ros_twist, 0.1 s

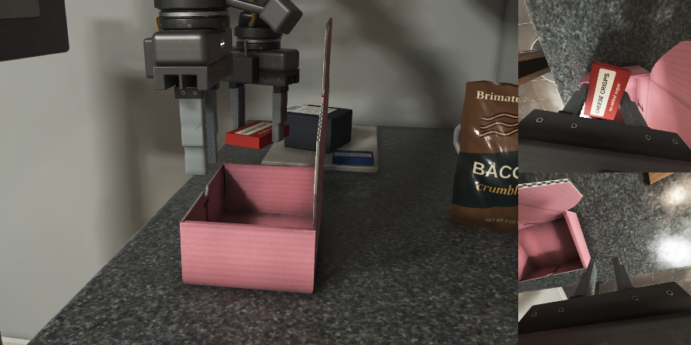R 559 -182 182, 2 0 -100, 20 -98 0, 30. L 511 110 136, 0 0 -100, 99 -17 0, 56. Base. Camera 787 -646 333, -32 89 -31, 94 34 0

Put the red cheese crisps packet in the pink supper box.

right_twist: {linear: {x: 0.000, y: 0.000, z: 0.000}, angular: {x: 0.00, y: 0.00, z: 0.00}}
right_gripper: {position: 0.030}
left_twist: {linear: {x: 0.085, y: -0.256, z: -0.017}, angular: {x: 0.02, y: 0.02, z: 0.67}}
left_gripper: {position: 0.055}
cmd_vel: {linear: {x: 0.000, y: 0.000}, angular: {z: 0.00}}
